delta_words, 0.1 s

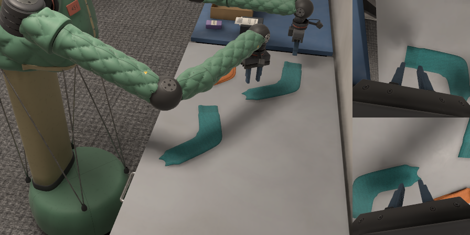R 315 1054 1554, -1 100 0, -95 -1 -31, 36. L 543 1054 1787, 0 100 0, -28 0 -96, 32. Base. Camera 1919, 0 63 78, 100 1 0

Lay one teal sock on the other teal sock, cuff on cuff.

R left 3 down 35 near 2 tipright 1 L right 3 down 35 away 4 tipaway 0 B500500500
